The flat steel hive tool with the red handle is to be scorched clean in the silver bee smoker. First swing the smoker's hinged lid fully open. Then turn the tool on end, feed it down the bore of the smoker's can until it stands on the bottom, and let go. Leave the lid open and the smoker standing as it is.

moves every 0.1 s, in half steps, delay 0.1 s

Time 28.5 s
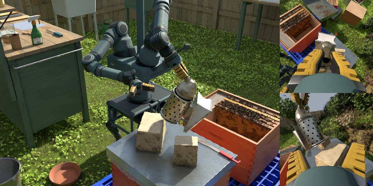C529 R502684597543500410410500457087e415680694 L548639561558580486478498402015e528573647

L463480504500522500500
L465482505500520500500
L462486505498520499500
L459490506500522500500
L461492504500520500500
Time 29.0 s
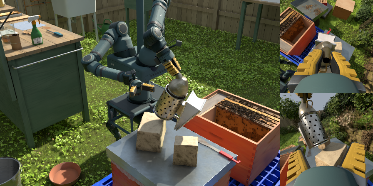C529 R502684597543500410410500457087e415680694 L537636562554580473457499410015e529569653

L462496505500518500500
L468498504
L472500505500504500500
L478500504
L486498502
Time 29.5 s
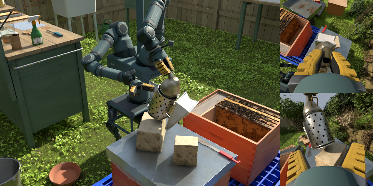C529 R502684597543500410410500457087e415680694 L529637563552580469451498413015e528569654

L493496503
hold
L499496502
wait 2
L501502506
L500510510497500500500
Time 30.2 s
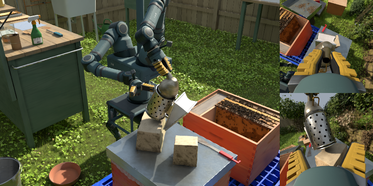C529 R502684597543500410410500457087e415680694 L529637563552580469451498413015e528569653

L501514508
L499514504
L499510502500498500500
L497506500
L495502504498500499500
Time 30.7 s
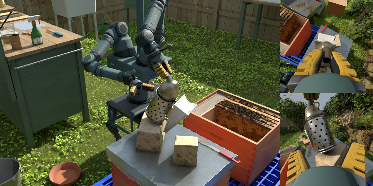C529 R502684597543500410410500457087e415680694 L529641564552580469452497413015e528569653

L490500508498500496500
L481498513496500492500
L473496518492500490500
L468496521492500487500
L465500522492500487500
